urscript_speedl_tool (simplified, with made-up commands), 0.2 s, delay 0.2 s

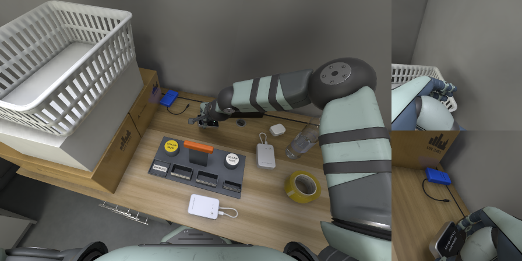R 30 583 441, -11 99 -1, -14 0 99, 33, tips 12 7 105, 12 68 105, 5 38 53, -9 36 47. L -142 23 354, 55 30 78, 84 -23 -50, 81, tips 13 10 103, 18 -89 104, 3 -89 105, -11 -90 102. Base. Head 0 56. Camera 1423, 0 83 56, 100 0 0

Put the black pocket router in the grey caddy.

right: speedl(in_tool([-0.049, -0.027, -0.046, -0.15, 0.47, 0.49]), a=5)
right: rq_move(199)
right: set_thumb([0.000, 0.000, 0.000])
right: set_index([0.000, 0.000, 0.000])
right: set_middle([0.000, 0.000, 0.000])
right: set_ring([0.000, 0.000, 0.000])
left: speedl(in_tool([0.000, 0.002, 0.001, 0.00, 0.00, 0.00]), a=5)
left: rq_move(0)
left: set_thumb([0.000, 0.000, 0.000])
left: set_index([0.000, 0.000, 0.000])
left: set_middle([0.000, 0.000, 0.000])
left: set_ring([0.000, 0.000, 0.000])
set_base([0.000, 0.000, 0.00])
set_head([0.00, 0.00])
